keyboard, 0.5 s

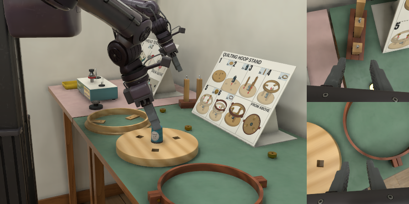R 5 308 884, 37 93 3, 5 1 -100, 30. L 112 287 1573, 43 90 2, 12 -3 -99, 42. Base. Camera 471, 0 27 96, 100 0 0

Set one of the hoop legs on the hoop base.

R> d8 f9 s46 k1 e9 j1 L> d11 f15 w3 i1 e1
